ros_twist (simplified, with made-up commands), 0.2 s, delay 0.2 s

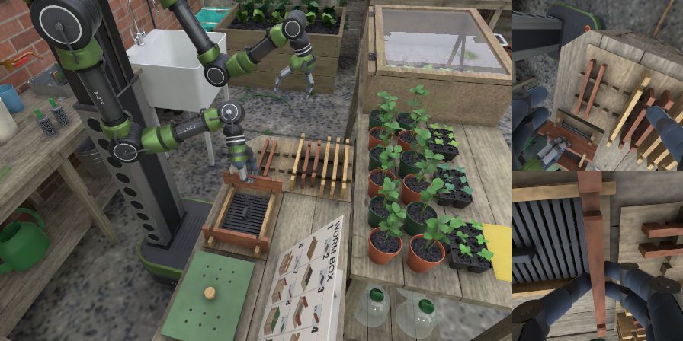R 464 -141 107, 28 8 -96, -4 100 7, 6, tips 0 -12 145, 12 11 146, -12 11 147. L 538 185 252, -28 -20 -94, 92 21 -32, 100, tips 0 59 146, 12 -58 147, -12 -58 147. Base. Camera 697 -822 864, -21 67 -71, 97 26 -4

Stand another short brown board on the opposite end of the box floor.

right_twist: {linear: {x: 0.002, y: -0.002, z: 0.002}, angular: {x: -0.01, y: 0.01, z: -0.02}}
right_gripper: {position: 0.000}
right_thumb: {thumb_x: 0.000, thumb_y: 0.000, thumb_z: 0.000}
right_index: {index_x: 0.000, index_y: 0.000, index_z: 0.000}
right_middle: {middle_x: 0.000, middle_y: 0.000, middle_z: 0.000}
left_twist: {linear: {x: 0.000, y: 0.000, z: 0.000}, angular: {x: 0.00, y: 0.00, z: 0.00}}
left_gripper: {position: 0.100}
left_thumb: {thumb_x: 0.000, thumb_y: 0.000, thumb_z: 0.000}
left_index: {index_x: 0.000, index_y: 0.000, index_z: 0.000}
left_middle: {middle_x: 0.000, middle_y: 0.000, middle_z: 0.000}
cmd_vel: {linear: {x: 0.000, y: 0.000}, angular: {z: 0.00}}
